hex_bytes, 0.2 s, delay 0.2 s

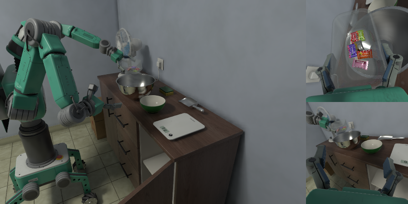R -199 374 812, 42 7 90, 82 40 -41, 116. L -159 373 1298, 78 50 -36, -59 40 -70, 99. Base. Camera 1333, 0 44 90, 100 0 0

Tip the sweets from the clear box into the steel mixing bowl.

8008008008008008000007D675E8508B488CAFA376800800800
